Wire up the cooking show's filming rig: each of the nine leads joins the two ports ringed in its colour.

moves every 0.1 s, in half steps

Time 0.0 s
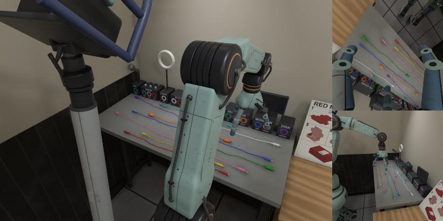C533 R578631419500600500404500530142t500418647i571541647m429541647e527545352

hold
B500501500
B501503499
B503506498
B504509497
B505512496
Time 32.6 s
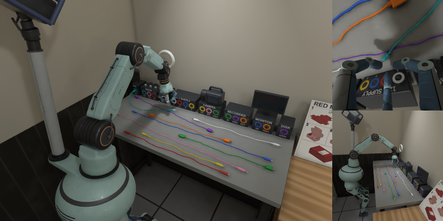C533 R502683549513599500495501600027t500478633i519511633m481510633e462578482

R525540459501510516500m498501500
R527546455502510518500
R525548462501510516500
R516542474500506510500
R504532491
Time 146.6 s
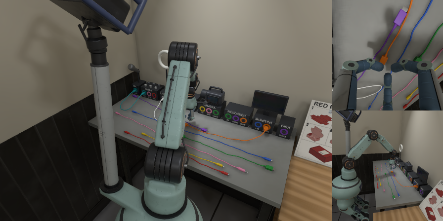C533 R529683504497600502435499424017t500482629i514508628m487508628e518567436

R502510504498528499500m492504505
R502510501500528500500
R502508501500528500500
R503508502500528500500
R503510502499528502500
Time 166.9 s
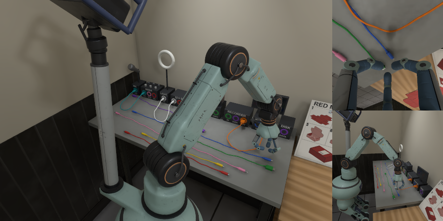C533 R616681434514599492598485490021t500482633i516509633m484510633e549562408

hold
hold
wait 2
R500508500t500497500i503502500m498501500
R500520500
R499538502499500502500t500497500
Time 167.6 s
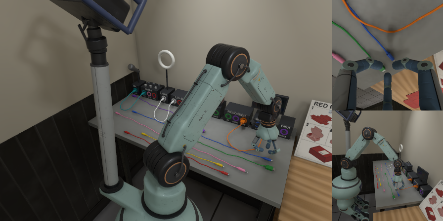C533 R616684434514599492598485490025t500479633i518510633m482510633e550563408

R498552503
R499552502
R497546500
R498534499
R500522500
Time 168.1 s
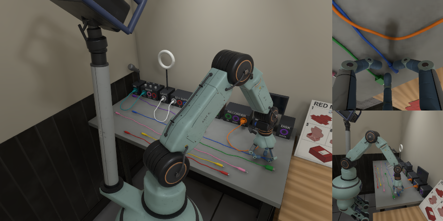C533 R615696434514599491599486491027t500478633i518511633m482511633e556570412

R500518500
R500514500
R500510500
R500508500
hold
R503506500
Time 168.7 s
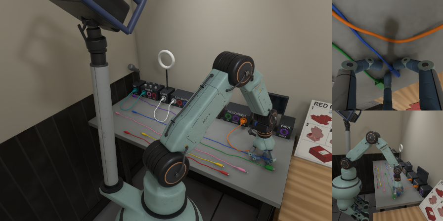C533 R615699434513599492599486491026t500480631i518511633m482511633e557571413

Rt500498503
hold
Rt500503503i495497500m505497500
Rt500504502
Rm505497499
Rt500502501i495497499m505497499
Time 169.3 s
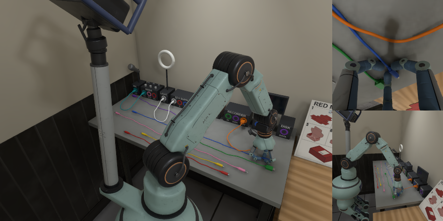C533 R615699434513599492599486490016t500484631i514508633m486508633e557571413

Rt500502502i495497500m505497500
Ri499500500m501500500
Rt500503501
Rt500503501i501501499m500501499
Rt500503501
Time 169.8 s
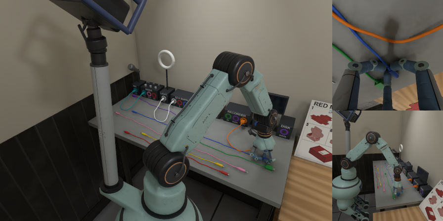C533 R615699434514599492598486491012t500489631i513508633m487507633e557571413

Rt500503501
Rt500503501
Rt500503501
Rt500503501
Rt500503501
